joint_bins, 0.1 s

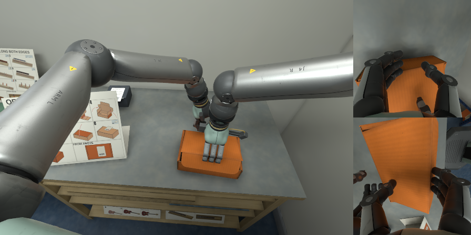R joints 108 9 -120 98 -61 9 -4, 518 -26 130, 8 0 -100, -100 -4 -8, 77, tips 0 -45 145, 23 49 146, 0 50 146, -23 50 146. L joints 95 12 -117 70 -46 17 -115, 651 -6 101, 10 -33 -94, -1 -94 33, 39, tips 0 29 145, 23 -28 147, 0 -28 147, -23 -28 147. Torso joints 810. Base. Camera 133 19 686, 66 16 -73, 24 -97 0

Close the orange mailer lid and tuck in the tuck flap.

127 129 127 136 130 116 133 119 128 128 128 128 127 128 128 127 128 128 127 128 128 128 128 128 128 128 129 81 128 128 128 128 128 128 128 128 128 128 128 128 128 128 128 128
